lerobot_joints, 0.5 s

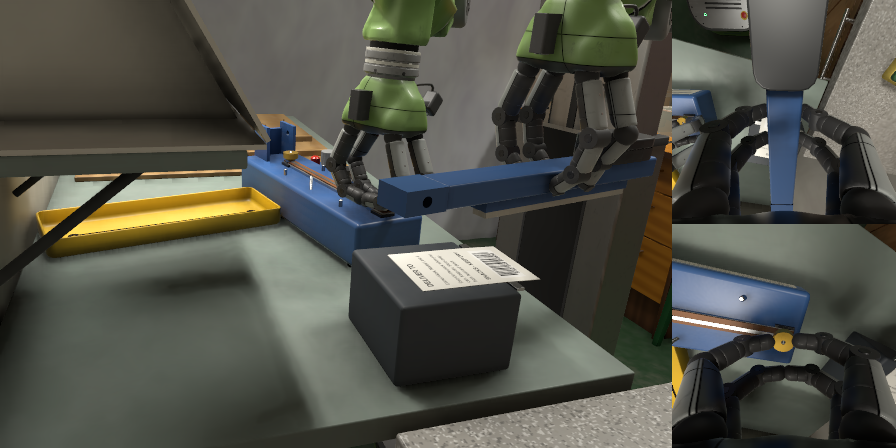R joints -42 50 3 45 140 115 81, 542 208 73, 8 2 -100, -22 98 0, 16, tips 18 -16 131, 18 16 131, -18 7 126, -18 -6 127. L joints 26 -7 81 40 117 152 0, 482 396 160, 0 0 -100, 1 100 0, 29, tips 19 22 146, 18 -23 146, -18 -23 146, -18 22 146. Torso joints 821. Base. Camera 926 731 292, -50 -79 -35, -85 52 5
{"right_j1.pos": -42.2, "right_j2.pos": 50.4, "right_j3.pos": 2.7, "right_j4.pos": 45.1, "right_j5.pos": 139.7, "right_j6.pos": 115.0, "right_j7.pos": 81.2, "right_grip.pos": 12, "right_thumb_x.pos": 18.2, "right_thumb_y.pos": -16.0, "right_thumb_z.pos": 130.5, "right_index_x.pos": 18.4, "right_index_y.pos": 15.7, "right_index_z.pos": 130.7, "right_middle_x.pos": -18.4, "right_middle_y.pos": 6.9, "right_middle_z.pos": 126.3, "right_ring_x.pos": -18.4, "right_ring_y.pos": -5.9, "right_ring_z.pos": 126.5, "left_j1.pos": 26.2, "left_j2.pos": -6.7, "left_j3.pos": 81.3, "left_j4.pos": 39.7, "left_j5.pos": 116.8, "left_j6.pos": 151.7, "left_j7.pos": 0.2, "left_grip.pos": 23, "left_thumb_x.pos": 19.2, "left_thumb_y.pos": 22.2, "left_thumb_z.pos": 145.8, "left_index_x.pos": 18.4, "left_index_y.pos": -22.6, "left_index_z.pos": 145.6, "left_middle_x.pos": -18.4, "left_middle_y.pos": -22.5, "left_middle_z.pos": 145.6, "left_ring_x.pos": -18.4, "left_ring_y.pos": 22.4, "left_ring_z.pos": 145.9, "t1.pos": 820.8, "forward.pos": 0.0, "left.pos": 0.0, "turn_left.pos": 0.0}

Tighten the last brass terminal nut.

{"right_j1.pos": -42.4, "right_j2.pos": 53.0, "right_j3.pos": -0.4, "right_j4.pos": 44.9, "right_j5.pos": 133.2, "right_j6.pos": 121.3, "right_j7.pos": 144.6, "right_grip.pos": 1, "right_thumb_x.pos": 18.3, "right_thumb_y.pos": -8.6, "right_thumb_z.pos": 126.3, "right_index_x.pos": 18.4, "right_index_y.pos": 1.9, "right_index_z.pos": 123.5, "right_middle_x.pos": -18.4, "right_middle_y.pos": 3.1, "right_middle_z.pos": 124.4, "right_ring_x.pos": -18.4, "right_ring_y.pos": -2.2, "right_ring_z.pos": 124.7, "left_j1.pos": 26.1, "left_j2.pos": -6.7, "left_j3.pos": 81.5, "left_j4.pos": 39.6, "left_j5.pos": 116.7, "left_j6.pos": 151.8, "left_j7.pos": 0.1, "left_grip.pos": 11, "left_thumb_x.pos": 19.2, "left_thumb_y.pos": -10.7, "left_thumb_z.pos": 128.8, "left_index_x.pos": 17.4, "left_index_y.pos": 23.5, "left_index_z.pos": 117.6, "left_middle_x.pos": -19.4, "left_middle_y.pos": 23.4, "left_middle_z.pos": 117.6, "left_ring_x.pos": -19.4, "left_ring_y.pos": -23.8, "left_ring_z.pos": 117.8, "t1.pos": 820.9, "forward.pos": 0.1, "left.pos": 0.0, "turn_left.pos": 0.0}
